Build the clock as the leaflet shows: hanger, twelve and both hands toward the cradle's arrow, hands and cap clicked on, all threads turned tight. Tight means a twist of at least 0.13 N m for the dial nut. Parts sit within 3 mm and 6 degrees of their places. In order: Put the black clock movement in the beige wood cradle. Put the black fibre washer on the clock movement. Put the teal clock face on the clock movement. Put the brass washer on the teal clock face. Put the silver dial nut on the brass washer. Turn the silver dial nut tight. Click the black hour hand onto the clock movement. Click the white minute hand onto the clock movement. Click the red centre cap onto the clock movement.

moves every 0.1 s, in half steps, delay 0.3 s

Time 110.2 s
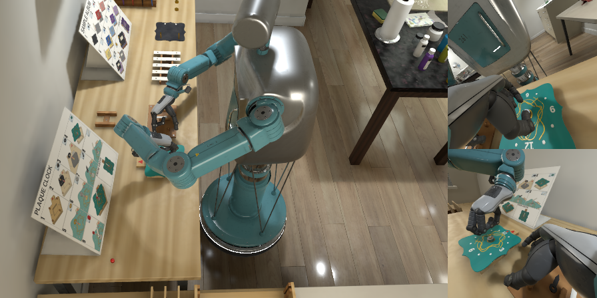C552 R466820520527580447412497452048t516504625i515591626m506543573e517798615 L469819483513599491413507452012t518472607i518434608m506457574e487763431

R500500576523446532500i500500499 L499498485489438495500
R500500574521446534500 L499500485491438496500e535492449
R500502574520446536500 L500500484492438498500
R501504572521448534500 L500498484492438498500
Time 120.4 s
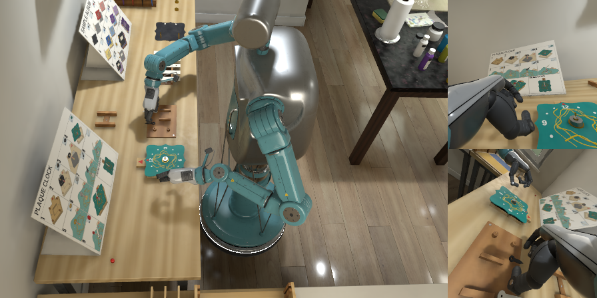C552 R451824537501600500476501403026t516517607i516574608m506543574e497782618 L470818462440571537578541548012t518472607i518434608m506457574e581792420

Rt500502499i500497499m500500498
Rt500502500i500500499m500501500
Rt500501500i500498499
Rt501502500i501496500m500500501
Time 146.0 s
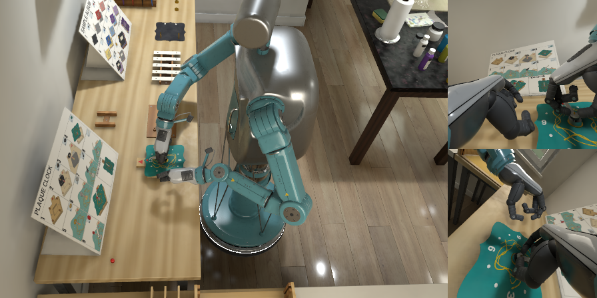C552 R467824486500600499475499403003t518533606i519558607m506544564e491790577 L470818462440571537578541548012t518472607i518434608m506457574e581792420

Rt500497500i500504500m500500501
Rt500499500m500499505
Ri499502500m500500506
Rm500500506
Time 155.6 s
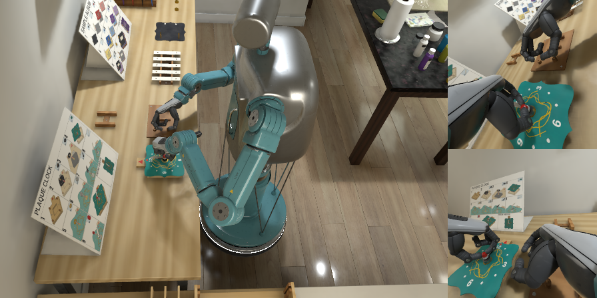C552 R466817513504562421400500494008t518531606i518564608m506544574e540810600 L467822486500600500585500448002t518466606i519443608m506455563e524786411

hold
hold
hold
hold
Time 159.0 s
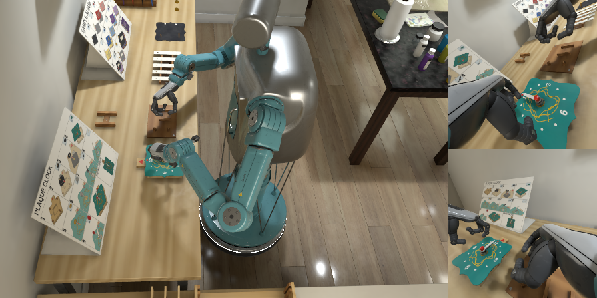C552 R466807527519573434404500472008t518531606i518564608m506544574e525801616 L468815474509598518590500456032t515485611i515419613m506457574e533775399

L504482431531484489500
L503484437529486491500t501500500
L504486441527486490500
L502488459520490495500
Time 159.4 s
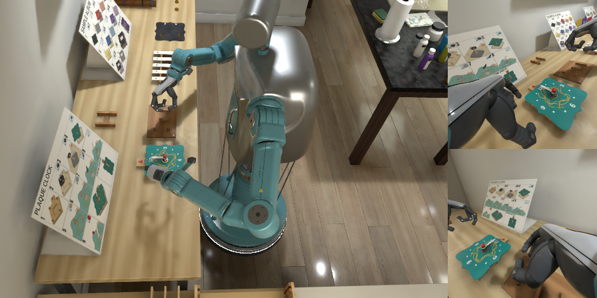C552 R466805529521574436405500469008t518531606i518564608m506544574e523799618 L470809455515587548595501470040t514491616i515415616m506457575e546752387

L500494482511496498500
hold
hold
hold
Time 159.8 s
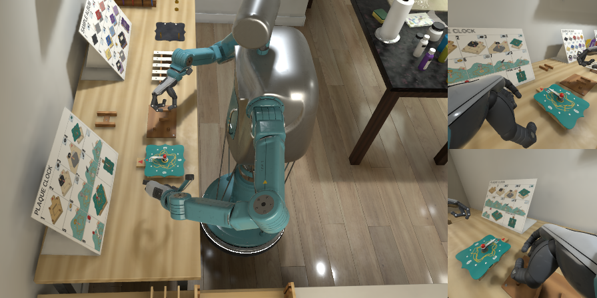C552 R466805529521574436405500469008t518531606i518564608m506544574e523799618 L471805443514575564598500479040t515491616i515415616m506457575e548739385

hold
hold
hold
hold
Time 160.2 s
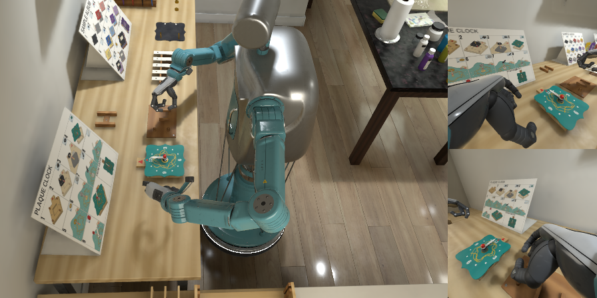C552 R466805529521574436405500469008t518531606i518564608m506544574e523799618 L471805443514574566598500479040t515491616i515415616m506457575e548739385

hold
hold
hold
hold
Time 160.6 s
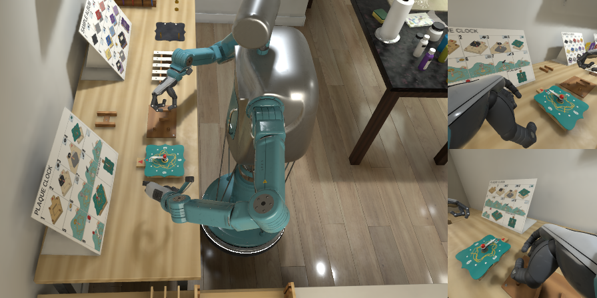C552 R466805529521574436405500469008t518531606i518564608m506544574e523799618 L471805443514574566598500479040t515491616i515415616m506457575e548739385

hold
hold
hold
hold
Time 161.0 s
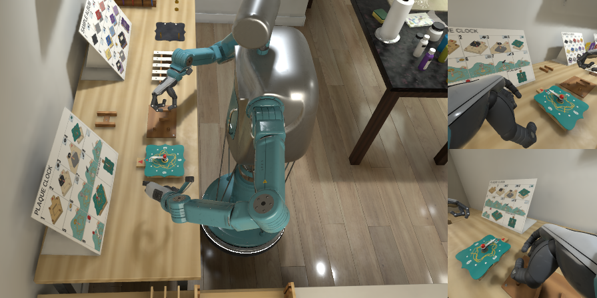C552 R466805529521574436405500469008t518531606i518564608m506544574e523799618 L471805443514574566598500479040t515491616i515415616m506457575e548739385

done
